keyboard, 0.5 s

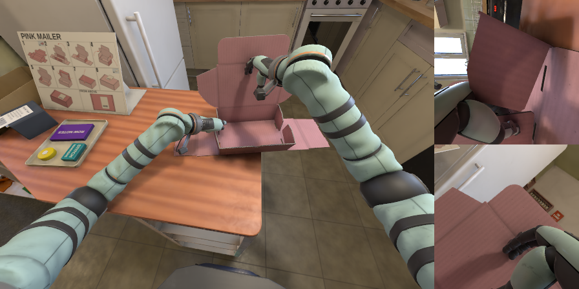R 96 272 456, -15 88 45, -29 -48 83, 58, tips 13 4 105, 18 74 106, 3 74 105. L -11 426 418, 16 73 67, -98 20 3, 0, tips 13 -35 104, 18 -43 106, 4 -44 106. Base. Head 9 38. Camera 1263, -3 78 62, 100 4 0

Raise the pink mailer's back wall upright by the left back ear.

R> d4 f6 w33 i3 q1 j1 x1
